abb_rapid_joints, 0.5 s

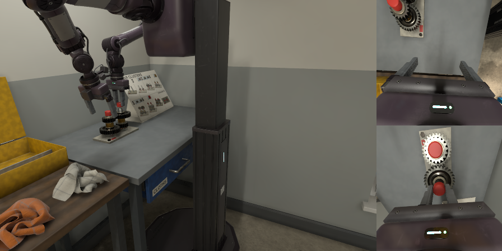R joints 83 12 -108 96 -71 -9 84, 392 5 958, 0 0 -100, 100 0 0, 30. L joints 73 91 -106 138 -55 -10 38, 256 244 986, 0 -29 -96, -100 0 0, 109. Torso joints 874. Base. Camera -456 893 1237, 43 -84 -32, -89 -45 -1
T_ROB_R: MoveAbsJ [83.3,11.6,-107.8,96.0,-71.4,-8.7,84.1], vmax, fine, tool0;
T_ROB_R: g_MoveTo 29.8;
T_ROB_L: MoveAbsJ [73.4,91.5,-105.5,137.5,-55.3,-9.8,37.8], vmax, fine, tool0;
T_ROB_L: g_MoveTo 108.5;
Set_torso [874.2];
Set_base [0.0,0.0,0.0];

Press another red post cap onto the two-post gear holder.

T_ROB_R: MoveAbsJ [82.9,11.5,-108.1,95.6,-71.0,-9.0,83.8], vmax, fine, tool0;
T_ROB_R: g_MoveTo 0.0;
Set_base [-0.1,0.0,0.0];
